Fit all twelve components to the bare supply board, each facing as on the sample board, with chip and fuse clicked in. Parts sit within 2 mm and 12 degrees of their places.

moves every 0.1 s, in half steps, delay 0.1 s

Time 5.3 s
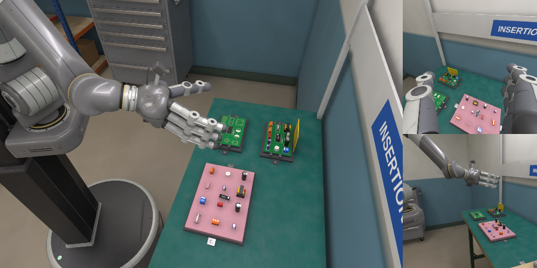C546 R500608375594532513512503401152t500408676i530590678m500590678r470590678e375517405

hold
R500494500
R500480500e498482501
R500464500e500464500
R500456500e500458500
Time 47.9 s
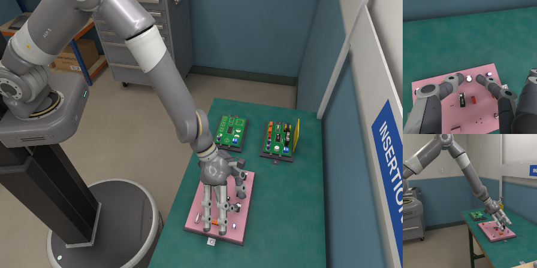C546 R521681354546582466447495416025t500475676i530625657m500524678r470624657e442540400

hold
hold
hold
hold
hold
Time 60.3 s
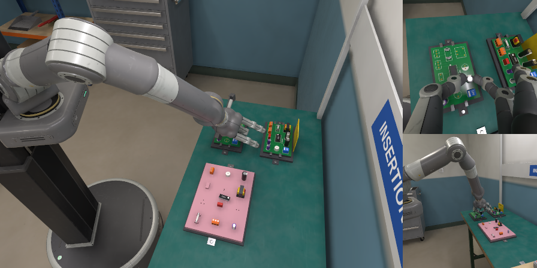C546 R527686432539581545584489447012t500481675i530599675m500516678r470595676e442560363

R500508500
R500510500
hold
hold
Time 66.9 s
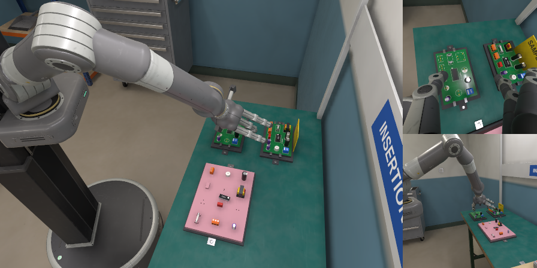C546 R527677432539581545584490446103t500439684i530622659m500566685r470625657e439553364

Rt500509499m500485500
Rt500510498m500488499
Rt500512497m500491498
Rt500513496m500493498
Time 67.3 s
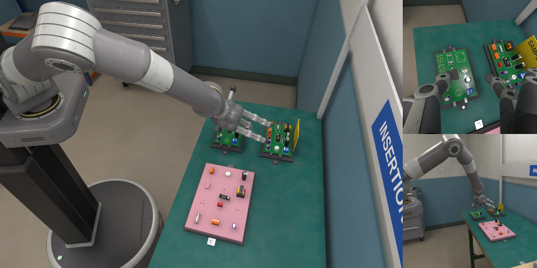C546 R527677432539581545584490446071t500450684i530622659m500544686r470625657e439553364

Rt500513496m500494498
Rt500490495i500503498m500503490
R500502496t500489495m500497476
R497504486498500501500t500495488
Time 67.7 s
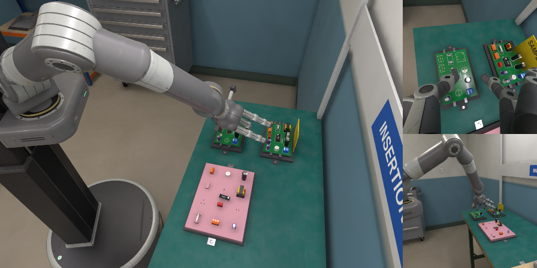C546 R527677432539581545584490446051t500462679i530623659m500536681r470625657e439553364

R493510463492498506500t500506484m500497486
R487514442487496511500t500510482
R482512418483494515500t500510490m500497498
R478508395479494517500t500509500i500495504m500486495r500497502e486482498
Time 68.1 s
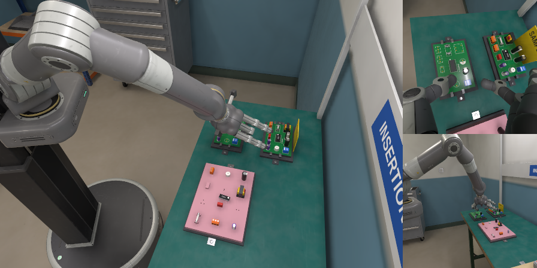C546 R525679424535585541585490448048t500461664i530624657m500533660r470625657e438552363

R475504385476494519500t500496503i500501500m500500501r500500499e487482500
R475502385474494519500t500497498i500501499r500501499
R477500384473494518500t500498498m500505502
R477502384473492518500t500501497m500503501
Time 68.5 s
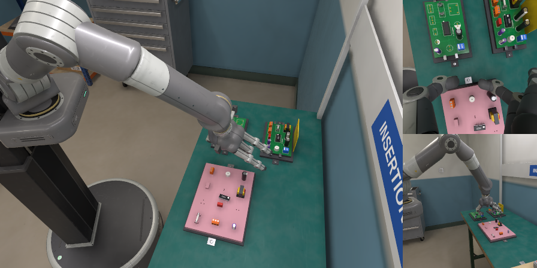C546 R520681399521594527588493454041t500465661i530624658m500529660r470624657e435549363

R475508385473492518500
R476518392472494516500
R480530409476496514500m500501500
R486538431483496511500e521526501
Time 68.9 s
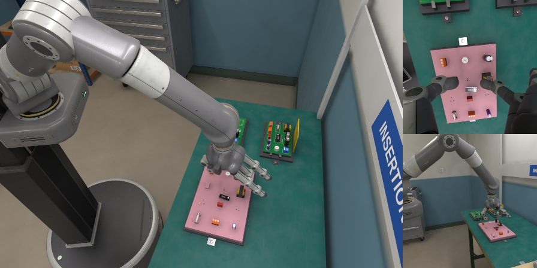C546 R514683374509599508591495459043t500465658i530625657m500532660r470625657e435547365

R492542457487496506500e518528496
R496536478493498504500e516522501
R498524496
R501512502
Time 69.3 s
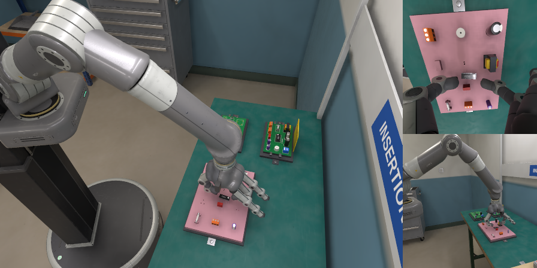C546 R512691362503600500592497462043t500465658i530625657m500532660r470625657e439553365

hold
hold
R498500501
hold
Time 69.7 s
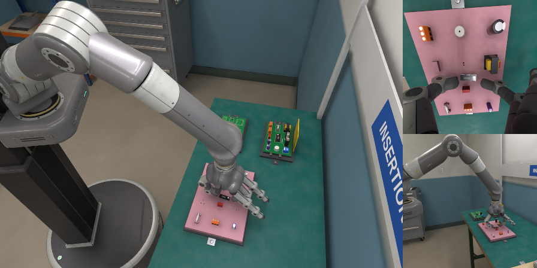C546 R512693363503600499592497462043t500465658i530625657m500532660r470625657e440554365

hold
hold
R500502500
R498506501
R498510501498502501500
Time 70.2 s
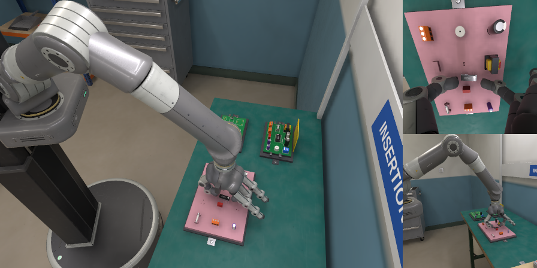C546 R512693363503600499592497462043t500465658i530625657m500532660r470625657e440554365

R500512500
R500510500
R500506500
R500504500
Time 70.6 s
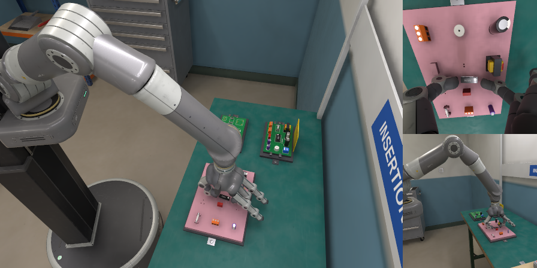C546 R512695363502600498592497461043t500465658i530625657m500532660r470625657e441555366

hold
hold
Rt500505500m500496500
Rt500506500m500495500
Rm500495500
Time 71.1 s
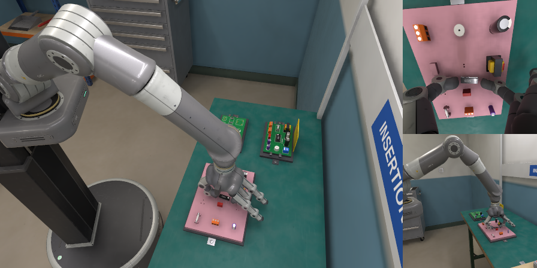C546 R512696363502600498592497461042t500466658i530625657m500532660r470625657e441556366

Rt500504500m500495500
Rt500503500m500495500
Rt500498500m500499499
Rt500500499i500498502m500497498r500497502
Rt500501499i500493506m500495497r500493506
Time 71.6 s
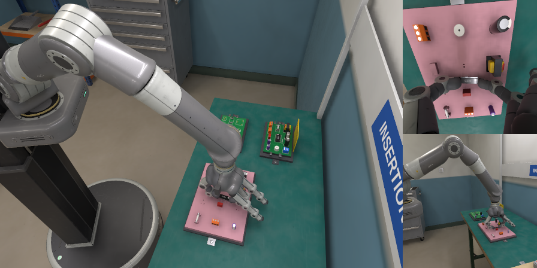C546 R512696363502600498592497461032t500471658i530625657m500526660r470625657e441556366

Ri500493506r500493506
Rt500503500i500492506m500495499r500492506
R500500500i500492506r500492506
Ri500492506r500492506
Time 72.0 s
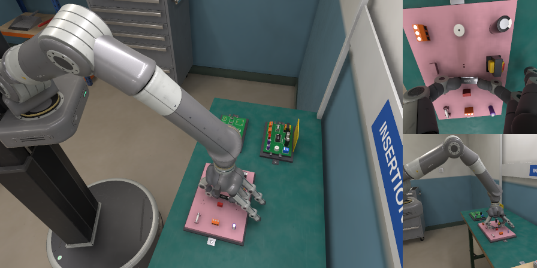C546 R512696363502600498592497461031t500471657i530616663m500525659r470616664e441556366

Rt500503499i500492505r500492505
Ri500504497r500504497
Ri500504497r500504497
Ri500504497r500504497
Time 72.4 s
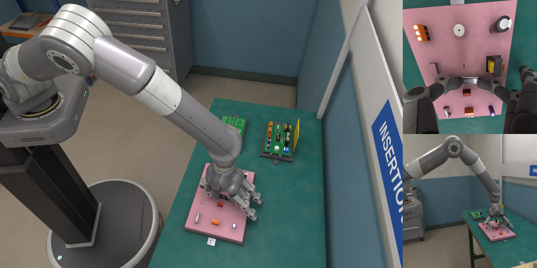C546 R512696363502600498592497461030t500471657i530612667m500525660r470612667e441556366

Ri500504497r500504497
Ri500504497r500504497
Ri500504497
Ri500504497r500504497
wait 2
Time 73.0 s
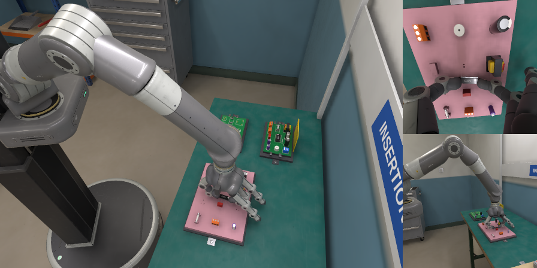C546 R512696363503600498592497461030t500471657i530619661m500525660r470619662e441556366

hold
R500496500
R501490502
R501478506500496500500
R502464513500490500500
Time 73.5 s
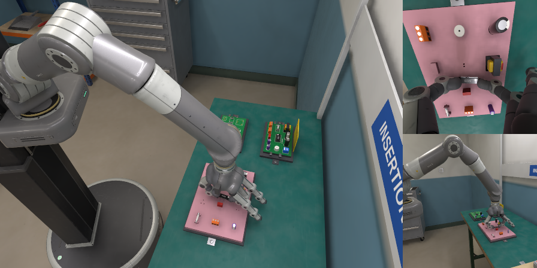C546 R512694363503600498592497462030t500471657i530620661m500525660r470620661e441555366

R505456533500478500500
R508456558500466500500
R513466585500450500500
R515480604500438500500
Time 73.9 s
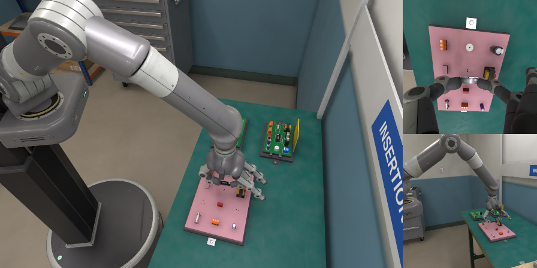C546 R513685373503600499598496482030t500471657i530620661m500525660r470620661e439549369

R516492610500434500500e516504523
R517498612501432502500
R517500612501432502500
R518500614500432500500
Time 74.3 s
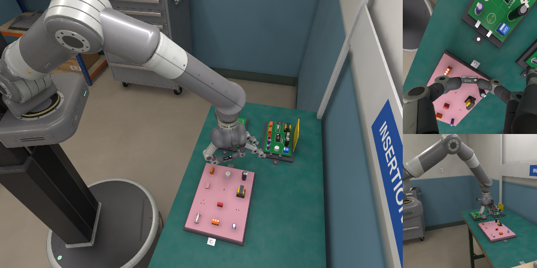C546 R517683397503600501594497534030t500471657i530620661m500525660r470620661e442549375

R516500615500432500500
R515500613502432499500
R516504610502434499500
R515510604500436500500e532536538
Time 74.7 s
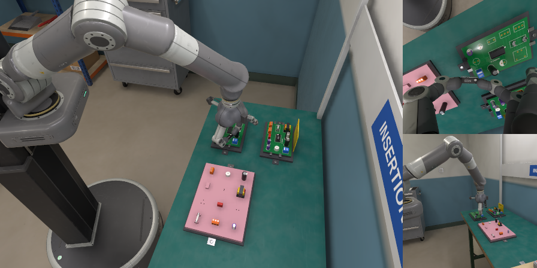C546 R520683423502600502564497577030t500471657i530620661m500525660r470620661e448553384

R513522590500446500500
R508532567502460499500
R504534540502476499500
R502530519499488498500
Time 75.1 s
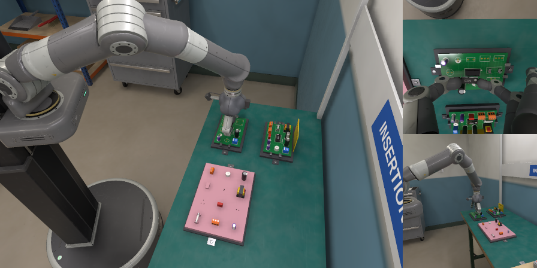C546 R522689441501600503531497595030t500471657i530620661m500525660r470620661e455562392

R503520505499494498500
R500510500
hold
R500500500
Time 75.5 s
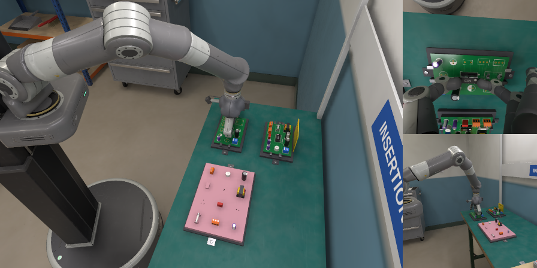C546 R523693442501600503527497596030t500471657i530620661m500525660r470620661e457565394

hold
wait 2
R500502500
R500502500499500498500
R500502500
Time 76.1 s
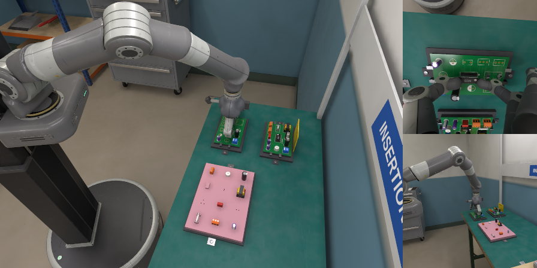C546 R523693442502600503527497596030t500471657i530620661m500525660r470620661e457565394

R500504500
R500506500
R500504500
R499504498
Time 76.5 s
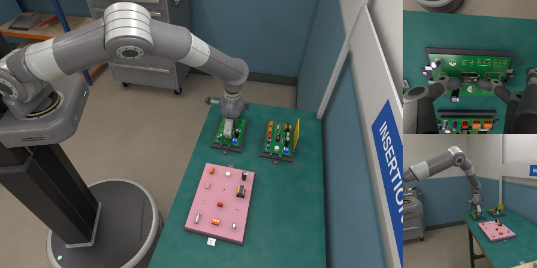C546 R523694442502600502527497596030t500471657i530620661m500525660r470620661e457565395

hold
hold
R500502500
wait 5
R500500500
R500496500
R500494500
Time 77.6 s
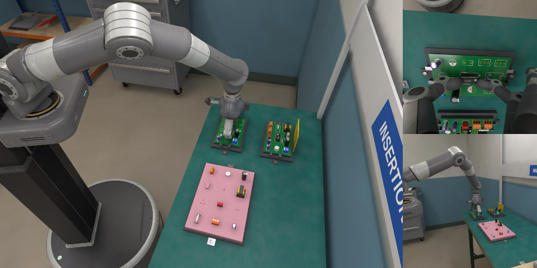C546 R523694442502600502527497596030t500471657i530620661m500525660r470620661e457566395

R500492500
hold
hold
hold
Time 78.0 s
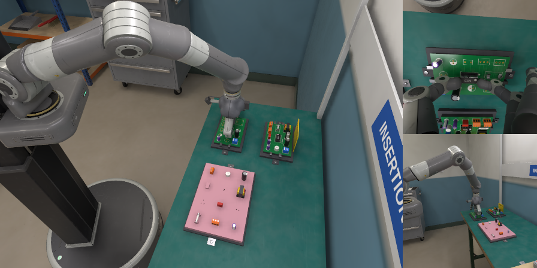C546 R523693442502600502527497596030t500471657i530620661m500525660r470620661e457565394

hold
hold
R500500500498502496500
R498502501
R498504501498500496500
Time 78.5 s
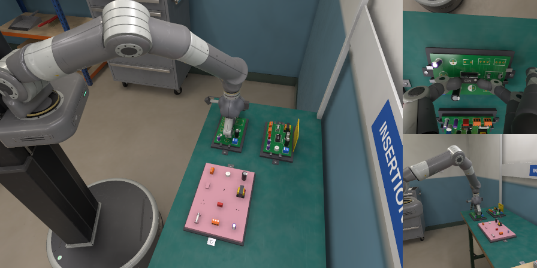C546 R523693442504600502528497596030t500471657i530620661m500525660r470620661e456564395

R499506498
R499506498
R500504500
R502504499
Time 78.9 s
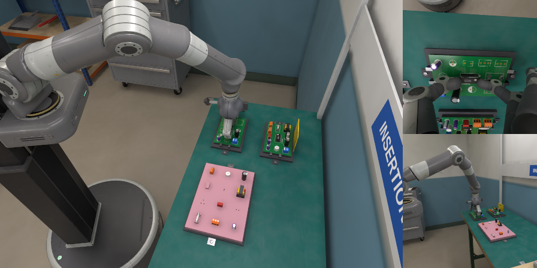C546 R523694442505600501527498596030t500471657i530620661m500525660r470620661e456564395

R502504499
Ri500504497r500504497
Rt500502500
Ri500504497r500504497
hold
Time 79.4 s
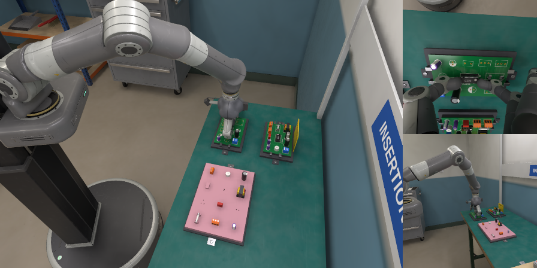C546 R523694442505600501527498596030t500472657i530625657m500525660r470624658e457564396

Ri500501499r500501499
Ri500501499
Rt500501500
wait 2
Rt500501500i500501499m500498499r500501499
Rt500501500i500501500m500500501r500501500
Rt500499500i500501500m500502500r500501500
Rt500497500m500503500
Rt500495500m500504499
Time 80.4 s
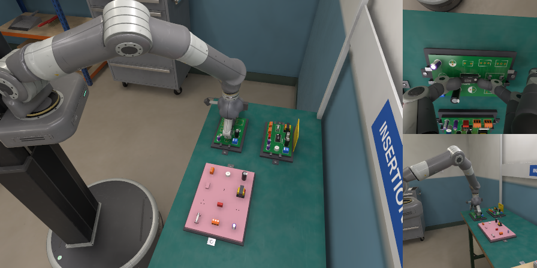C546 R523694442505600501527498596031t500471657i530624657m500526661r470623658e457564396

R500502500t500495501i500499501m500504500
Rt500497500m500504500
Rt500499500m500504500
hold
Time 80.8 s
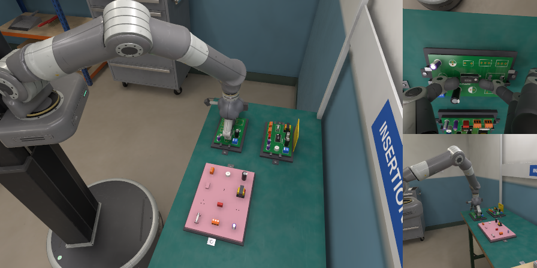C546 R523695442505600501527498596039t500467657i530624658m500529659r470624658e457565395

Rm500503501
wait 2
R501498502
R501492502m500503502
R500488500
R499486498m500501500
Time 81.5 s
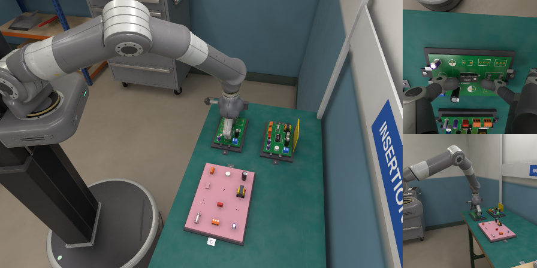C546 R523693442505600501527498596043t500466657i530624658m500532661r470624658e456564395

R499490498t500500501m500499499r500501499
R500496500i500501499
hold
hold
Rr500502498
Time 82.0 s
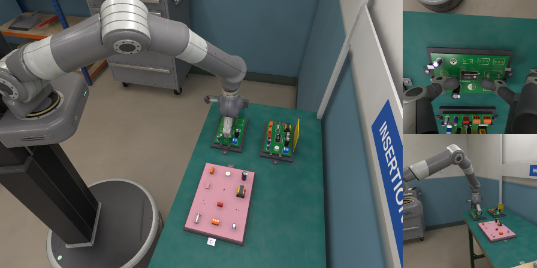C546 R523692442505600501527498596042t500466658i530624658m500532660r470623659e456563395

Rt500506500m500495500
hold
Rm500495500
Rt500503500m500495500
Rt500502500m500495500
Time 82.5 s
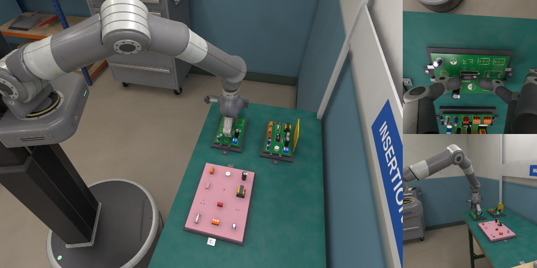C546 R523692442505600501527498596032t500471658i530623658m500527660r470622659e456563395

Rt500502500m500495500
Rt500503500m500495500
Rt500504500m500495500
Rt500504500m500495500
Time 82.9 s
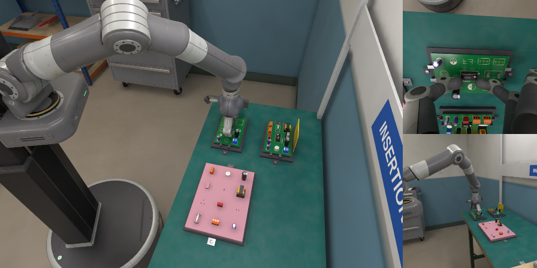C546 R523692442505600501527498596024t500474658i530623658m500521660r470622659e456563395

Rt500504500m500495500
Rt500504500m500495500
Rt500504500m500495500
Rt500504499m500495500
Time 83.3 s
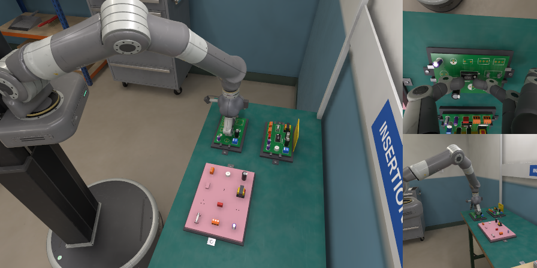C546 R523692442505600501527498596014t500478658i530623658m500515660r470622659e456563395

Rt500505499m500495500
Rm500495500
Rt500504500m500495500
Rt500504500
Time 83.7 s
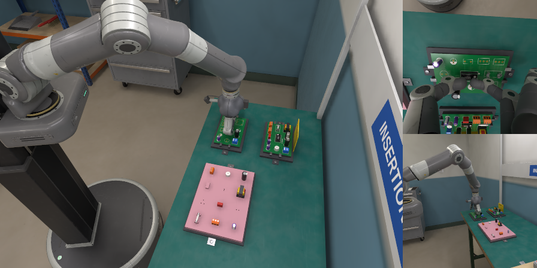C546 R523692442505600501527498596004t500482658i530623658m500509660r470622659e456563395

Rt500505500
R498500501504500503500t500505500
R495502503511500504500t500505500
R494504501512500503500t500502500
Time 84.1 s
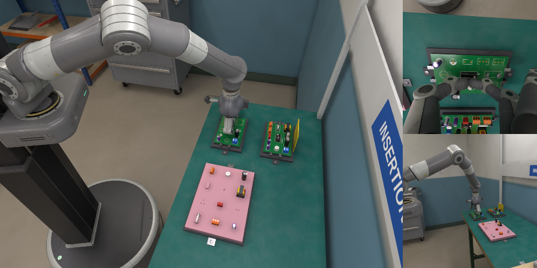C546 R522692442504600503527496596000t500487658i530623658m500507660r470622659e456563395

R497504499508500503500t500501499i500499500m500496498r500501499
R500508500503500501500i500497502r500498502
R500514500t500501499i500496503r500497503
R498520501t500503498i500499501m500493496r500497503
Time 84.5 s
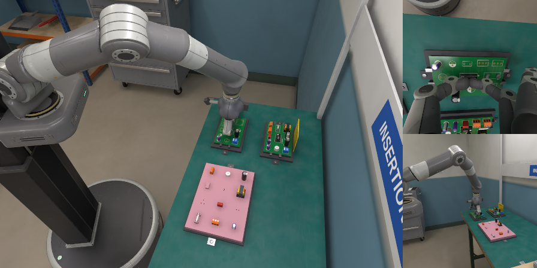C546 R522693443502600508527492596000t500488657i530618663m500507660r470621661e456565391

R498526501t500506497i500499501m500489494r500495504
R498530501i500497502m500489494r500493505
R499532503i500495504r500493505e506524495
R499532503i500495504r500495503
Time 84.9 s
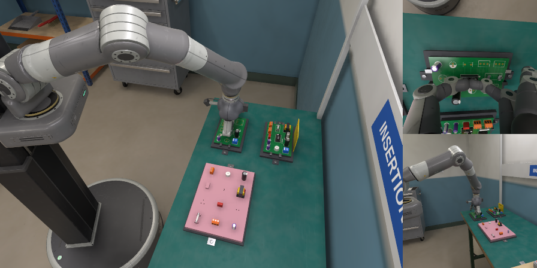C546 R522694442503600508528492596000t500489654i530613666m500506658r470612668e456566391

Ri500495504
Ri500497502r500501499
Ri500498501
hold
Ri500498501
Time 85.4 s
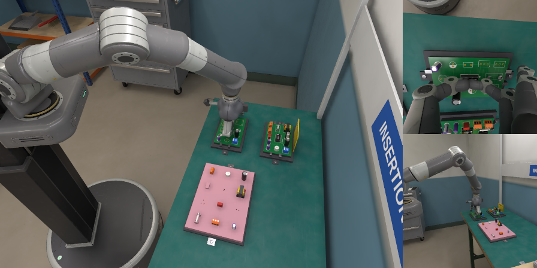C546 R522694442503600508528492596000t500489654i530608670m500506657r470603673e456566390

Ri500496502
R500520504t500504501i500498501m500491498r500507496
R500502504t500501502i500507495m500498500r500509494
R500490504t500496503i500515490m500506502r500515489
R499486503t500495503i500515489m500508502r500513490
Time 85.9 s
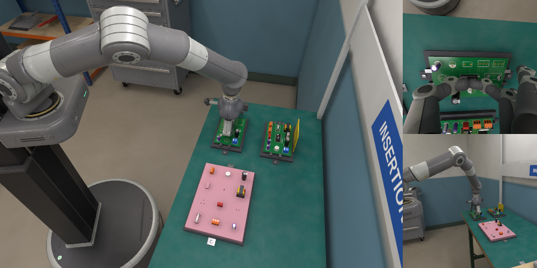C546 R522693443502600508528492596000t500488656i530609669m500507659r470607671e456566390

R498486496502502499500i500512490m500507501r500511492
R497490490500504500500i500505496
R492490475500510500500i500503497
R483486452502522499500i500505496r500505496
